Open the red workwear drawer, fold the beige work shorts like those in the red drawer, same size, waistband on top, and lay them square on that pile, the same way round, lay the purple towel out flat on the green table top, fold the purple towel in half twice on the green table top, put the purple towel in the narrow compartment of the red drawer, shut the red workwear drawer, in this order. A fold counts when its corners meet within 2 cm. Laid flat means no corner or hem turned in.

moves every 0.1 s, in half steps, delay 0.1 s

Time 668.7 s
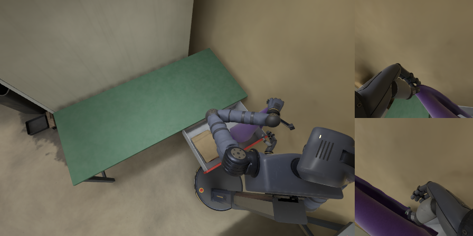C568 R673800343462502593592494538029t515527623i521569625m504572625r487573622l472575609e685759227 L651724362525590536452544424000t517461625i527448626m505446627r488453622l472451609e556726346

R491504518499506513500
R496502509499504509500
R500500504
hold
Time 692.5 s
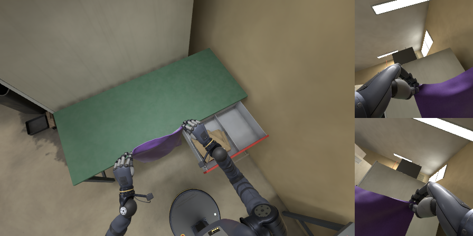C568 R509697319432548555475414544000t516543623i521555625m504553624r487549622l473551609e592758257 L445697282498546589525586456000t513461625i521447627m505447627r488453622l472451609e419723159

R501528498e499530502 L500528500e500530500
R500538500e500538500 L500536500e500538500
R500546500e502544497 L500546500e501546498
R500552500e504546493 L501552498e504548498
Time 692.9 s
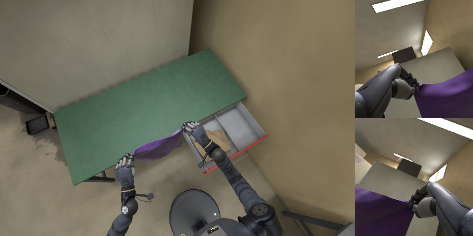C568 R510705319432548555475414544000t516543623i521555625m504553624r487549622l473551609e592766256 L445705282498546589525586456000t513461625i521447626m505447627r488453622l472451609e419731159

R500550500e503544495 L501550498e502548497
R500544500e501542498 L501544498e500544500
R501540498e500542500 L500540500e500542500
R500538500e499540502 L500538500e499540502
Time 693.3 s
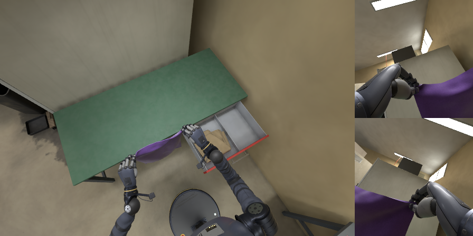C568 R509715319432548555475414544000t516543623i521555625m504553624r487549622l473551609e593775256 L445715282498546589525586456000t513461625i521447626m505447627r488453622l472451609e420740159

R500540500e499540502 L500540500e500540500
R500542500e502542501 L500542500e500542500
R501540498e502542501 L500542500e500542500
R503540499e500542500 L501542498e500542500
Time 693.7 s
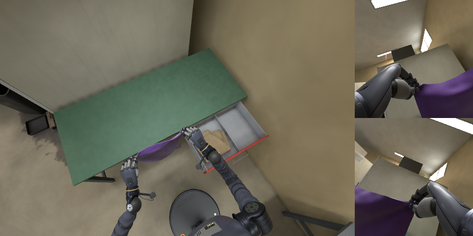C568 R509724319432548555475414544000t516543623i521555625m504553624r487549622l473551609e593784256 L445724282498546589525586456000t513461625i521447626m505447627r488453622l472451609e420749159

R502538501e499542502 L501538498e500540500
R500542500e500542500 L500540500e500540500
R500542500e500542500 L500540500e500540500
R501542498e500542500 L500542500e500542500
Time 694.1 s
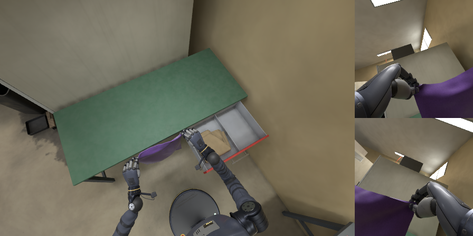C568 R510733319432548555475414544000t516543623i521555625m504553624r487549622l473551609e593793256 L445733282498546589525586456000t513461625i521447626m505447627r488453622l472451609e419758159

R501540498e499542502 L500540500e500542500
R500540500e499542502 L500540500e500542500
R500542500e500542500 L501542498e500542500
R500542500e502542501 L501544498e500542500
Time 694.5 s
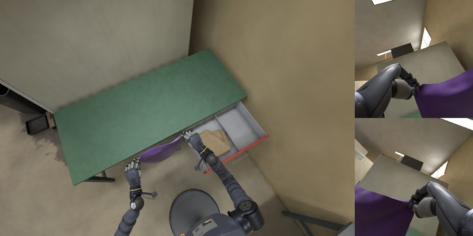C568 R510742319432548555475414544000t516543623i521555625m504553624r487549622l473551609e592803256 L445742282498546589525586456000t513461625i521447626m505447627r488453622l472451609e419767159

R501540498e501542503 L500542500e500542500
R500536500e498540503 L500536500e499540502
R500530500e496536507 L500530500e496534502
R500522500e497528508 L501520498e496524502
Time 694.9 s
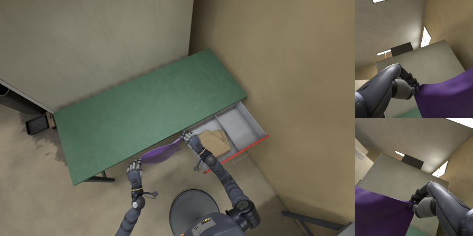C568 R509750319432548555475414544000t516543623i521555625m504553624r487549622l473551609e592811257 L445750282498546589525586456000t513461625i521447626m505447627r488453622l472451609e419776159

R501510498e500514504 L501510498
hold
hold
hold
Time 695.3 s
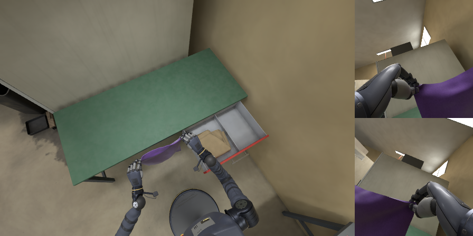C568 R510751319432548555475414544000t516543623i521555625m504553624r487549622l473551609e592813257 L445751282498546589525586456000t513461625i521447627m505447627r488453622l472451609e419777159

hold
hold
hold
B504500500
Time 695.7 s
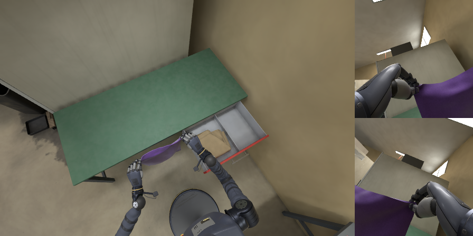C568 R510752319432548555475414544000t516543623i521555625m504553624r487549622l473551609e592813257 L445752282498546589525586456000t513461625i521447627m505447627r488453622l472451609e419777159

B513500500
B524500500
B534500499
B542500499
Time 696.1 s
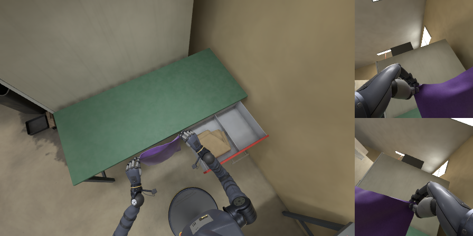C568 R505751326432548555475414543000t516543623i521555625m504553624r487549622l473551609e587813265 L441751289498546589525587456000t513461625i521447627m505447627r488453622l472451609e414777167

B550500499
B557500499
B562500499
B566500500
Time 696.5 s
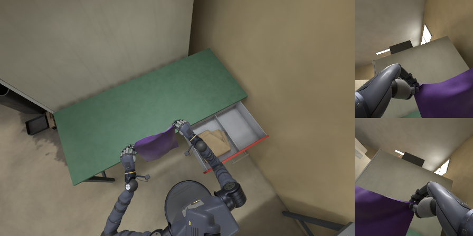C568 R493751347432548555475414543000t516543623i521555625m504553624r487549622l473551609e575813285 L429751310498546589525587456000t513461625i521447627m505447627r488453622l472451609e403777188

B569500500
B570500500
B568500500
B566500500
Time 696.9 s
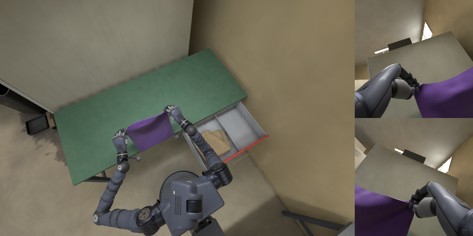C568 R478752373432548555474414544000t516543623i521555625m504553624r487549622l473551609e561813311 L414752336498546589525586456000t513461625i521447627m505447627r488453622l472451609e388777213

L501498498 B562500500
B557500500
B550500500
B542500500
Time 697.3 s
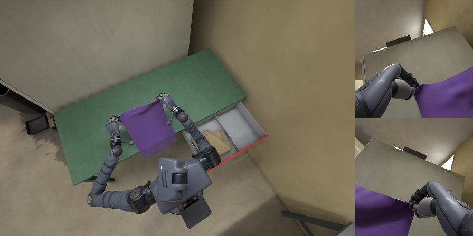C568 R466752395432548555474414544000t516543623i521555625m504553624r487549622l473551609e548813333 L402752358498546589525586456000t513461625i521447627m505447627r488453622l472451609e376777235

B532500500
B523500500
B513500500
hold
